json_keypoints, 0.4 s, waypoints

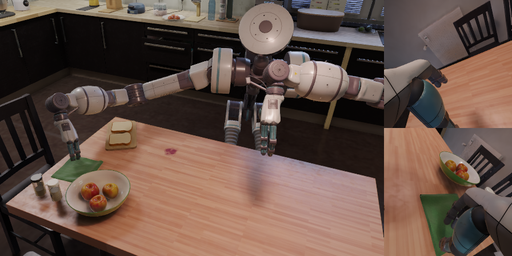R 523 -856 41, 0 0 -100, 84 55 0, 32, tips 22 32 153, 30 84 155, 6 84 155. L 665 -11 290, 0 0 -100, -100 0 0, 119, tips 22 14 152, 30 -130 154, 6 -130 154. Camera 1661 -188 937, -85 -8 -53, -11 99 2
{"right": {"points": [523.5, -856.7, 161.5, 501.5, -870.6, 41.5, 544.7, -842.3, 41.4], "thumb": [21.5, 32.0, 153.5], "index": [29.7, 83.9, 154.6], "middle": [5.9, 84.1, 154.7]}, "left": {"points": [665.2, -10.5, 409.5, 595.7, -10.5, 289.5, 734.7, -10.5, 289.5], "thumb": [21.5, 13.5, 151.9], "index": [29.9, -129.7, 153.6], "middle": [5.8, -130.2, 154.5]}}

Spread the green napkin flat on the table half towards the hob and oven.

{"right": {"points": [524.0, -861.2, 142.3, 502.0, -875.2, 22.3, 545.3, -846.8, 22.2], "thumb": [21.7, 32.0, 153.5], "index": [29.7, 84.2, 154.7], "middle": [6.0, 84.0, 154.7]}, "left": {"points": [665.2, -10.6, 409.6, 595.7, -10.6, 289.6, 734.7, -10.6, 289.6]}}
